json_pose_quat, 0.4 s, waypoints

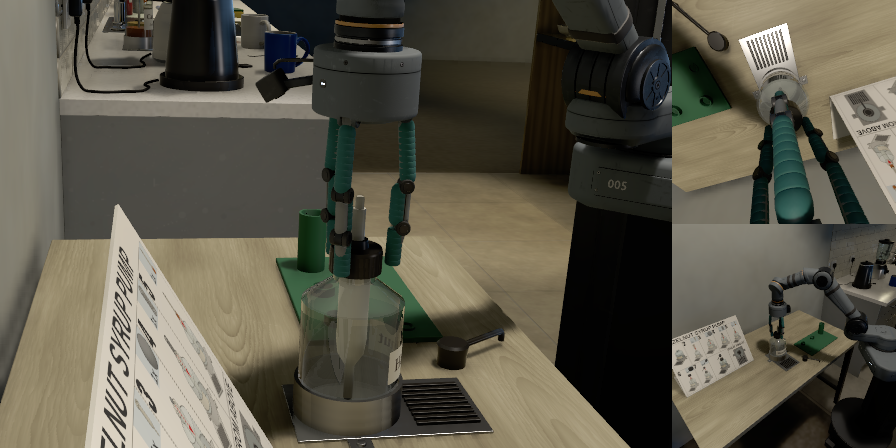R 613 -167 175, 0 0 -100, 39 92 0, 57. Base. Camera 1375 236 467, -83 -47 -29, -50 86 5
{"arm": {"position": [0.613, -0.167, 0.175], "rotation": [0.001, -0.198, -0.980, -0.002], "gripper": 0.057}, "base": [0.000, 0.000, 0.000]}

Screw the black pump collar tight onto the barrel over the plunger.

{"arm": {"position": [0.613, -0.168, 0.175], "rotation": [0.005, -0.085, -0.996, 0.002], "gripper": 0.062}}
